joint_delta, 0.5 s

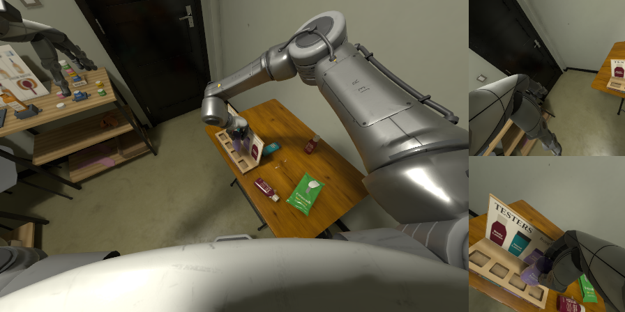R joints 95 19 -111 77 -100 82 -38, 609 -50 198, -1 -1 -100, 45 -89 0, 25, tips 15 30 134, 25 71 135, 7 72 135, -11 66 132. L joints 40 74 -6 128 71 -99 49, 565 387 529, 0 0 -100, -100 0 0, 104, tips 9 10 133, 25 -112 135, 6 -113 135, -11 -113 131. Torso joints 823. Base. Camera 127 -2 769, 54 -4 -84, -7 -100 0

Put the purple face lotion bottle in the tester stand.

R440457480427464462497485t502526491i498483494m500489496r500501500 L500500500500500500500500 B500500500
